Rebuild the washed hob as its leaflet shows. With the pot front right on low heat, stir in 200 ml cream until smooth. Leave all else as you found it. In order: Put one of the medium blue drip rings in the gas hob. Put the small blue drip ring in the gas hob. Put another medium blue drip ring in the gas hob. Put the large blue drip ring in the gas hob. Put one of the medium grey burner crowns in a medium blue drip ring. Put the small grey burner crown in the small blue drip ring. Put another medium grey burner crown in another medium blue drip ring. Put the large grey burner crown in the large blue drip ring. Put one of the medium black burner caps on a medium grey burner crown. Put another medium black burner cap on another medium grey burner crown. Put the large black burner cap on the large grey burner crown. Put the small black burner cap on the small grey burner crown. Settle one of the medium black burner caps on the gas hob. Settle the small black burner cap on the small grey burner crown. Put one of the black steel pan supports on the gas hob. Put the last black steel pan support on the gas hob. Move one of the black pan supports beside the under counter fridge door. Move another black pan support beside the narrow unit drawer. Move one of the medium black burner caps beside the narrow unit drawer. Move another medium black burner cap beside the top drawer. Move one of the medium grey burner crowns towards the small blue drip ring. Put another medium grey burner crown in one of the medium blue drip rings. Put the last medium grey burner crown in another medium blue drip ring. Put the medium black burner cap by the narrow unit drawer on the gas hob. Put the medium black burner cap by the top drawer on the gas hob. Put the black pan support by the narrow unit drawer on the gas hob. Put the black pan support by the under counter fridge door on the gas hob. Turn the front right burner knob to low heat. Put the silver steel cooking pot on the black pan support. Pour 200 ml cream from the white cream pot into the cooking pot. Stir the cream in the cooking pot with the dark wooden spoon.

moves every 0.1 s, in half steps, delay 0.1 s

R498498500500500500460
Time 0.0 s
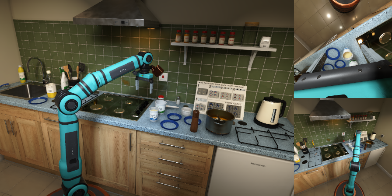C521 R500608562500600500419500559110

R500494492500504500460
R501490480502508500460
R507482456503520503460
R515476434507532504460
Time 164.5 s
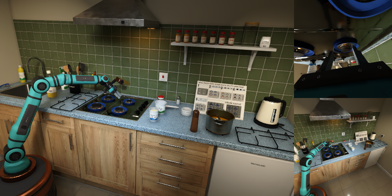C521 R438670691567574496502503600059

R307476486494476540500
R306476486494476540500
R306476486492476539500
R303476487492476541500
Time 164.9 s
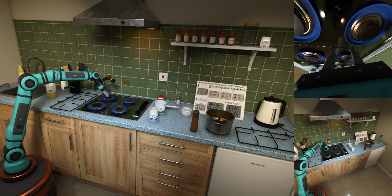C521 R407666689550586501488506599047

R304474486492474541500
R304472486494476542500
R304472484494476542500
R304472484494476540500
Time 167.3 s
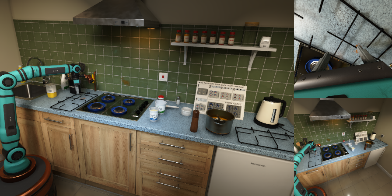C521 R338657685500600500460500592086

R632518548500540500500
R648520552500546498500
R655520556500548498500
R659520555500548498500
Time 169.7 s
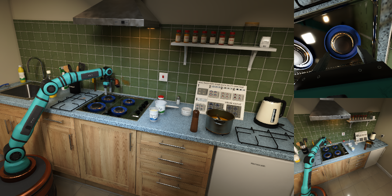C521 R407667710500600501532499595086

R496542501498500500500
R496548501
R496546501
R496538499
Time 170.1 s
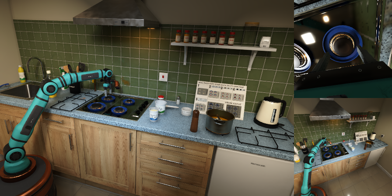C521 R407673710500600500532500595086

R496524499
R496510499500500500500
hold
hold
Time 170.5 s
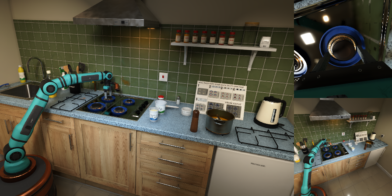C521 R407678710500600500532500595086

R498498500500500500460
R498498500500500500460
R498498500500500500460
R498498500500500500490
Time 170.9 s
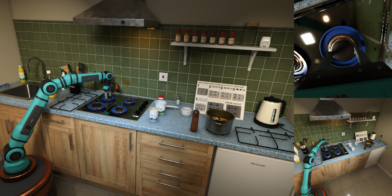C521 R407678710500600500532500595069

R498498500500500500490
R498498500500500500490
hold
hold
hold
hold
R496498499500500500510
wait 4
R498496500
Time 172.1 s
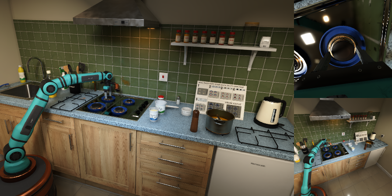C521 R407679710500600500532500595079

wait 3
R498480500
R499464498
R502446492500492498500
R508438485503482495500
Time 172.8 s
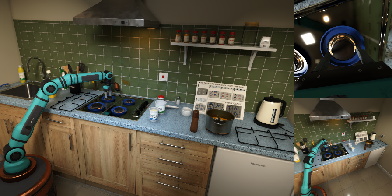C521 R407677710500600500532501595079

R517432475504464491500
R525426465507448487500
R532422454510434486500
R536422449510428484485
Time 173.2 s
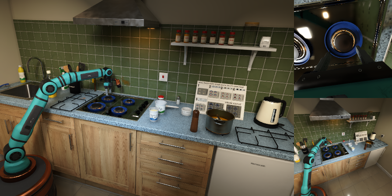C521 R410667707503600502516498599079

R536420447510424484500
R536420447511424482500
R536418447511422482500
R536420447511422482500
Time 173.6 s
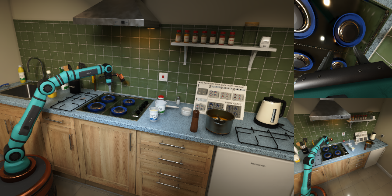C521 R416654699509599510475492596064

R534420447511422482500
R534420447511422482500
R534418447511424482500
R534418447511424482500
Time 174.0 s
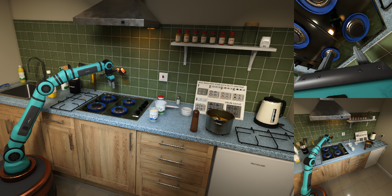C521 R422642690512597521435492576064

R533422451510424484500
R535432453510424484500
R542458465510432486500
R552490480509444488500
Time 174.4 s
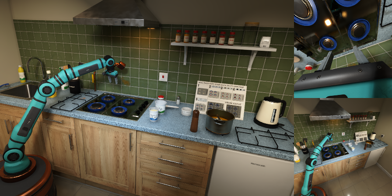C521 R428629682510595531409496541064

R564536502506464493500
R570576524
R574604535
R572612541
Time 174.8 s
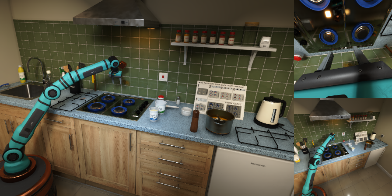C521 R438632681506593537401500517064

R572614543
R572614543
R575606539
R574594535
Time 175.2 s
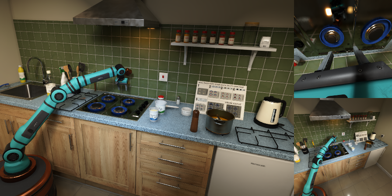C521 R450651688506593537401500517064

R563572526
R548548520
R528524511
hold
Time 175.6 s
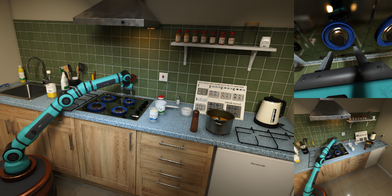C521 R461665693506593537401500517064

hold
hold
hold
R498512500
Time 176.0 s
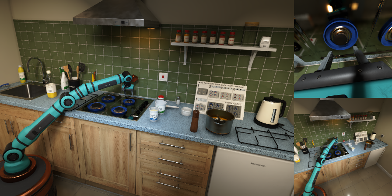C521 R463666693506593537401500517064

R498526500
R498542500
R499550498
R499548498
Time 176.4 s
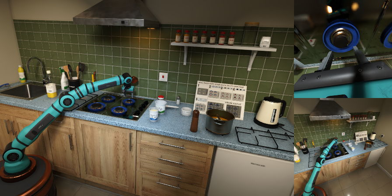C521 R463671693506593537401500517064

R497540497
R498524500
hold
hold
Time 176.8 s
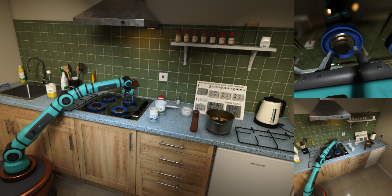C521 R463677693506593537401500517064

R496498499
R496498499500498498460
R496496499500498498460
R496496499500500500460
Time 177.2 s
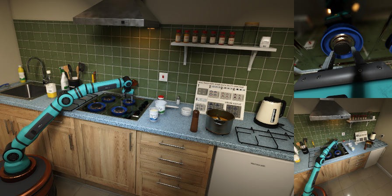C521 R463678693506593537401500516049

R496496499500500500490
R498496500500500500490
R498496500500500500490
hold
hold
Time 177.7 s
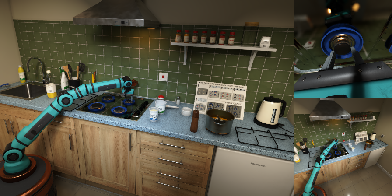C521 R463678693506593537401500516049

hold
hold
R496496499500500498510
R496496499500500498509
hold
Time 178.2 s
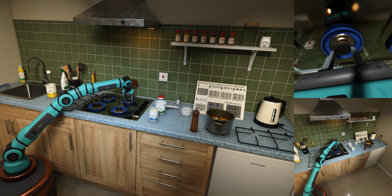C521 R463678693506593537401500517058

R496496499500500500500
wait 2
R495484495
R490470489
R473456483500504502500
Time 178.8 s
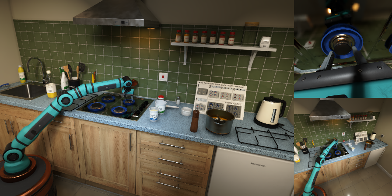C521 R463678693506593537401500516058

R449450481498510501500
R409454483493518504500
R373466487490526506500
R346474488488530507500
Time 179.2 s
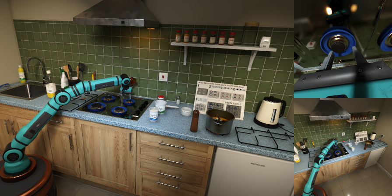C521 R457671691507593536402499521058

R332478488488534507489
R326478487487534509500
R324478487487534509500
R324478487487536509500
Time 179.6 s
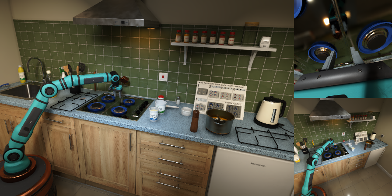C521 R432668689508596528408497538047

R322478488487536509500
R322478488487536509500
R322478488487534509500
R322478488487534509500
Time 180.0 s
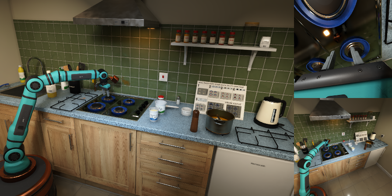C521 R404665687508598520417496556047

R322478488487534509500
R322478488487536509500
R322478488487536511500
R323478488487536511500
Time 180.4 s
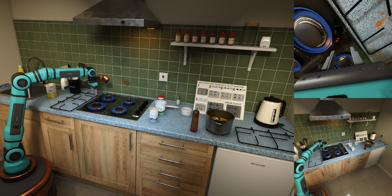C521 R375662685507599512430496571047

R327478489487534511500
R341480491487530509500
R362482492490526508500
R394486494492520506500
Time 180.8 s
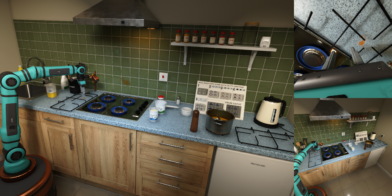C521 R348659684503600504446498584047

R427490494495514505500
R459494498
R480496497
hold
